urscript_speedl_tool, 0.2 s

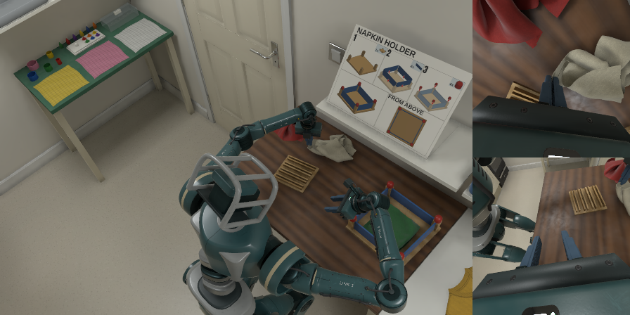R 153 1398 842, -64 64 42, 54 0 84, 41. L 115 1548 1267, 2 100 0, 95 -2 -30, 2. Base. Camera 2369, -11 78 61, 99 14 0

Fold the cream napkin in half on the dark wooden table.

speedl(in_tool([0.000, 0.000, 0.000, 0.00, 0.00, 0.00]), a=5) # right
rq_move(161) # right
speedl(in_tool([-0.001, -0.004, -0.012, 0.00, 0.00, 0.00]), a=5) # left
rq_move(255) # left
set_base([0.000, 0.000, 0.00])
